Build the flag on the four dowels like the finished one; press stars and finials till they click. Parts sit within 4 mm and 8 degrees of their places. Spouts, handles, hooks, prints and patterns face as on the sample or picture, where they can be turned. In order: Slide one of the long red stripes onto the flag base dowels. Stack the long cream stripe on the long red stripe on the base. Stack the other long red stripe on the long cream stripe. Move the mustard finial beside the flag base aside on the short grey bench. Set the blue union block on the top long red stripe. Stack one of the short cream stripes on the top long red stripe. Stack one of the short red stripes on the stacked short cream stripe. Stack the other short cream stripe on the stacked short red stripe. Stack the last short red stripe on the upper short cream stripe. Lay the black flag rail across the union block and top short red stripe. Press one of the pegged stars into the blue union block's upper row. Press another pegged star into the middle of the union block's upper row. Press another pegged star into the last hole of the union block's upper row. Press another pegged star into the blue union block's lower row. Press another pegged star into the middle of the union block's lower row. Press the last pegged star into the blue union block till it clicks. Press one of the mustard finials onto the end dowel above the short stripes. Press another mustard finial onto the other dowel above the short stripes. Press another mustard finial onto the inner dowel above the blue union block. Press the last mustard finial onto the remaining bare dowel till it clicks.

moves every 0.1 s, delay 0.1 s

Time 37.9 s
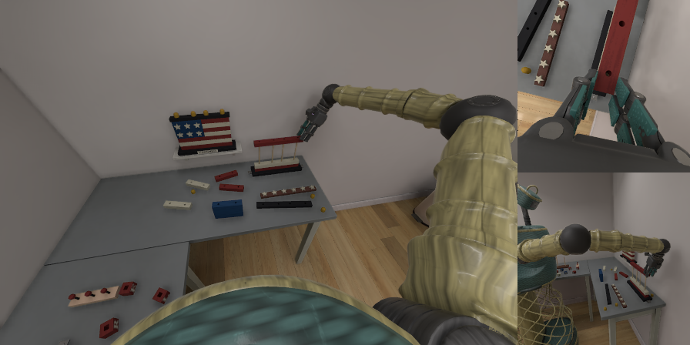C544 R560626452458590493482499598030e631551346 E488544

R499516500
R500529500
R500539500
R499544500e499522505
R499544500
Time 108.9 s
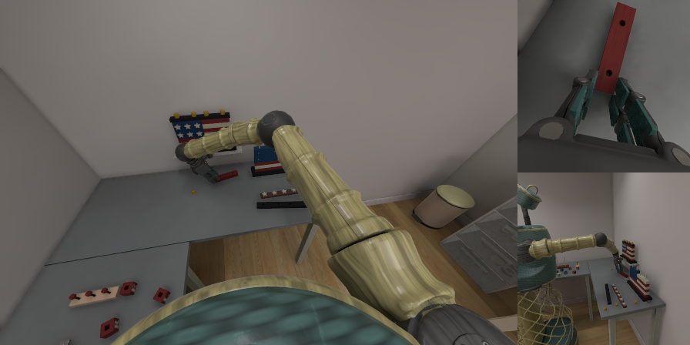C544 R437676421538591518542500409030e515570369 E488544

R501483499
R504477497500498500500e511485502
R508475495500495500500
R515478491500490500500
R522482487500485500500
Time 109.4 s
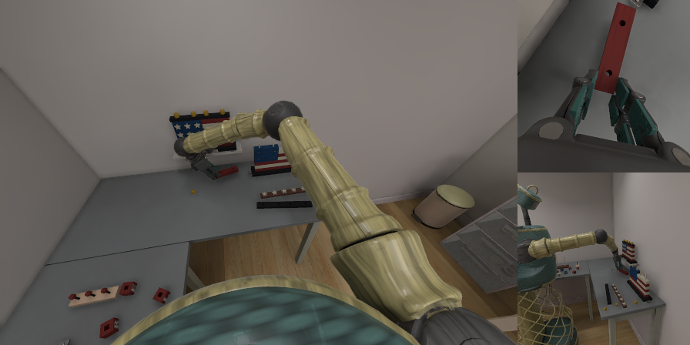C544 R439666420537591520547500412029e519564370 E488544

R526484483499482500500
R528483482499482500500e541473502
R529483482499481500500e543476501
R529484483499481499500e541477499
R529484483500482499500e540477497
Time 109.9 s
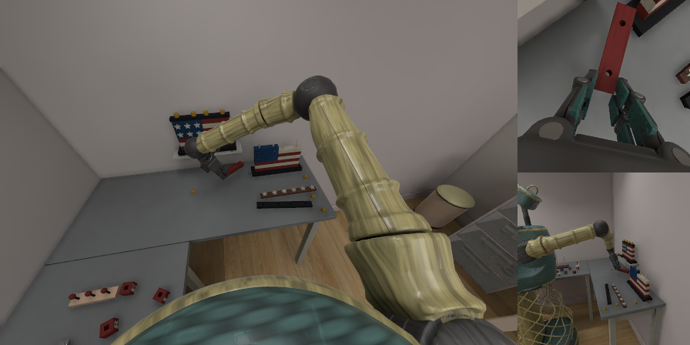C544 R454657411528591532574501433029e540548371 E488544

R528483483500482500500e541477495
R528482484499481500500e542479494
R528480487499481499500e543480492
R527480491500482499500
R525478494500481500500
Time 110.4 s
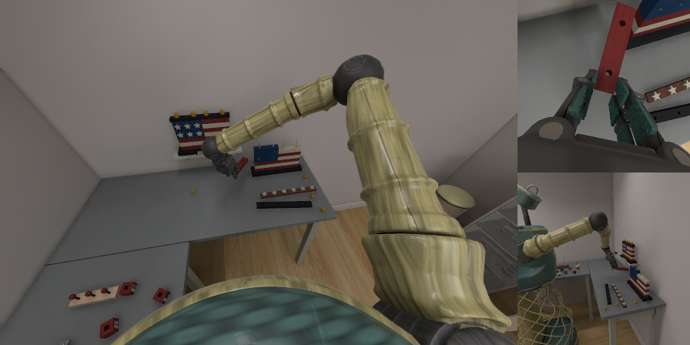C544 R469647403515591540593500464029e562536368 E488544

R524475498500481500500
R525474501500482500500e545487486
R524473503499482500500e546490485
R523471505499481500500e545491483
R523471506500481500500e544491481
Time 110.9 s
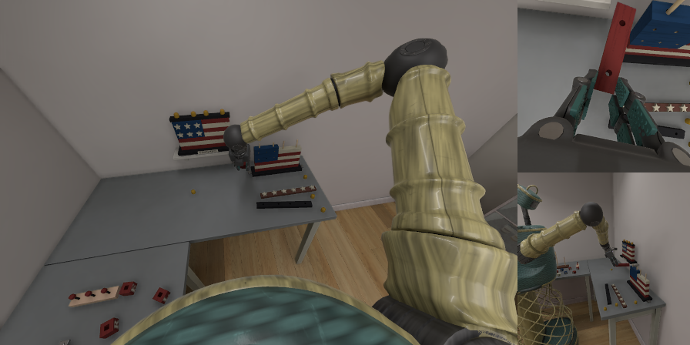C544 R483633403500591542600501499029e587527360 E488544

R523472507500481500500e543495481
R524475508500481500500e542499481
R525480510500481500500e541504481
R526484513500481500500e539508482
R526488516500481500500e536511484
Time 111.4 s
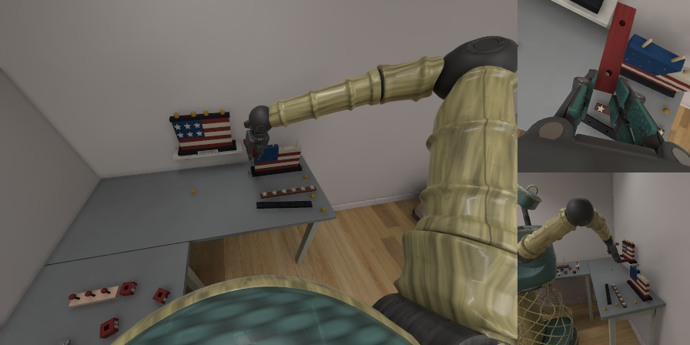C544 R496620407485591539594501535029e610525350 E488544

R527492518501481500500e535514485
R528496519501481500500e531517487
R530498521500481500500e529519488
R529499522500481500500e525520490
R529500522501481500500e522521491
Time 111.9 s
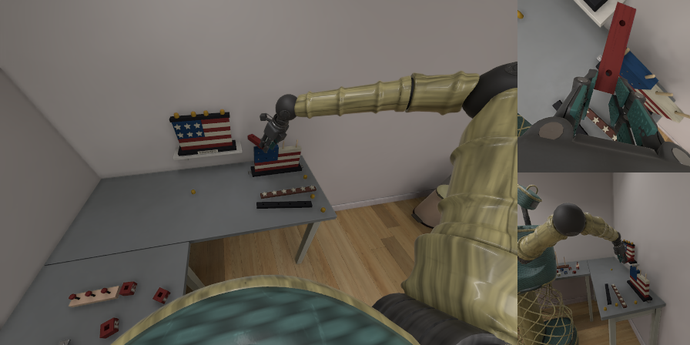C544 R511617418472591531576501565029e628534342 E488544

R530500522501481500500e519521492
R530500522500481500500e516520494
R530499522500480500500e512519497
R529500522501480500500e508517499
R529500522501481500500e506517500
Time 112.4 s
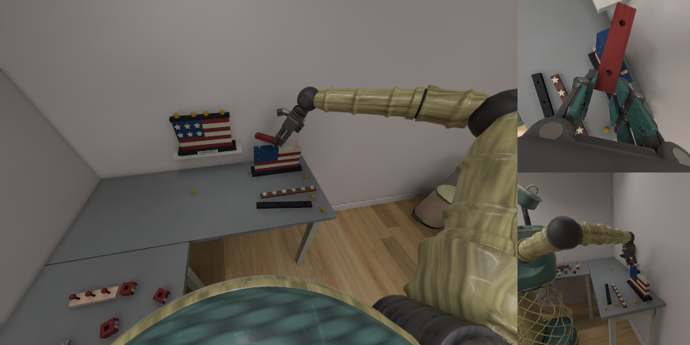C544 R528617430462590519547501588029e638545338 E488544

R530499522501481500500
R529500521501481500500
R529500522500481500500
R529499522500481500500
R529500522501481499500e491512511
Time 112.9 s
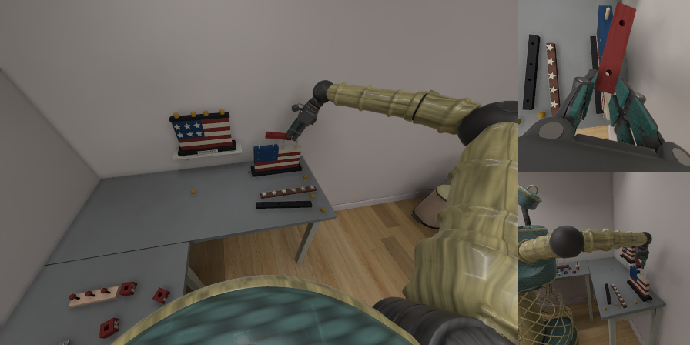C544 R544617442457590505513501599029e639552340 E488544

R528500520501481500500
R523503516500484500500
R514505511501488500500
R506504505501493499500
R502502501500497499500
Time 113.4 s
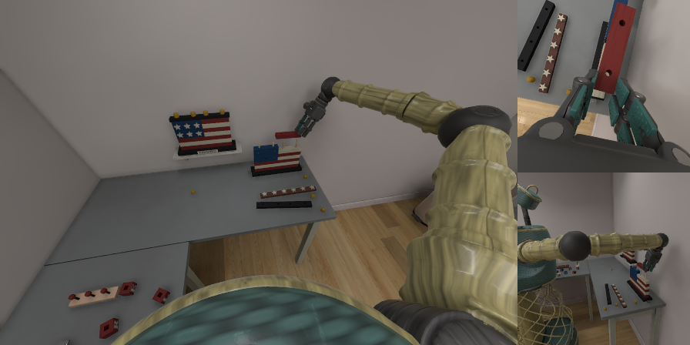C544 R556619451457590493484500599029e633557345 E488544

hold
hold
hold
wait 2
R498499499
R498499498
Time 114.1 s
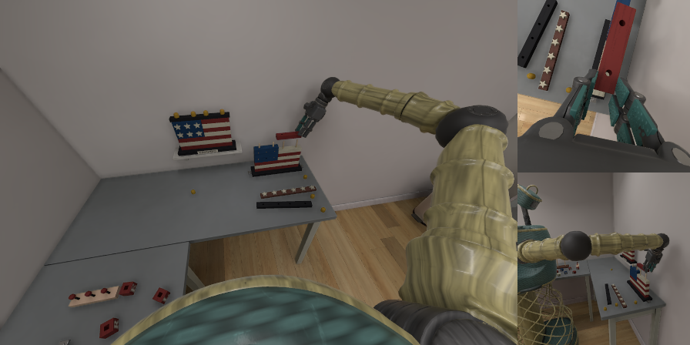C544 R557619451458590492483500599029e633557346 E488544

hold
hold
R499499500
hold
R503502500
R507506500501499500500
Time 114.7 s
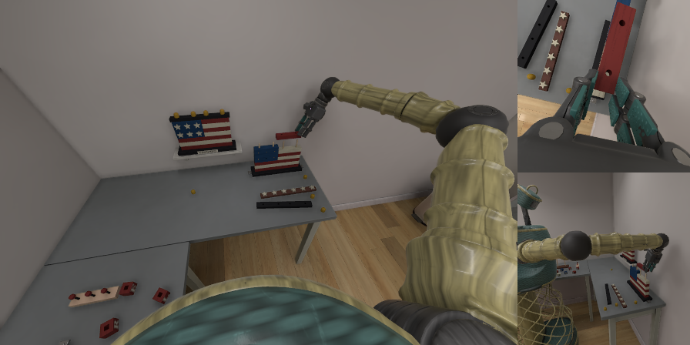C544 R556619451458590492483500599029e633557346 E488544

R509507501
R508507501
R505506500
R501505500
R499505500
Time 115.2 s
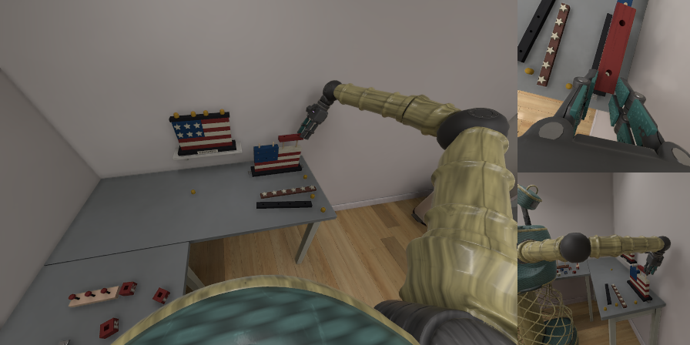C544 R560623451458590493482500598029e634559345 E488544

R499505499
R499506499
R499505499
R499503500
hold
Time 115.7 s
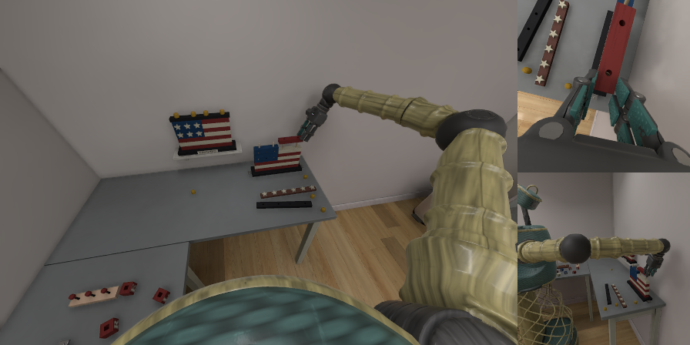C544 R560626451458590493482500598029e634560346 E488544

hold
hold
R500505499
R500512499
R500518500e501512501
